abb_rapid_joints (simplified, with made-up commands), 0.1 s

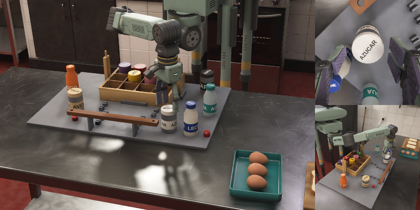R joints 21 113 -84 83 -67 98 90, 724 225 994, 0 0 -100, -43 -91 0, 66. Torso joints 612. Base. Camera 1924 971 1738, -74 -49 -47, -54 84 -3
MoveAbsJ [20.7,113.2,-84.2,83.0,-67.3,98.1,90.4], v10, fine, tool0;
g_MoveTo 65.8;
Set_torso [612.3];
Set_base [0.0,0.0,0.0];

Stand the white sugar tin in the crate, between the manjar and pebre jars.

MoveAbsJ [20.9,112.5,-84.6,83.9,-67.8,97.2,90.7], v80, fine, tool0;
g_MoveTo 43.9;
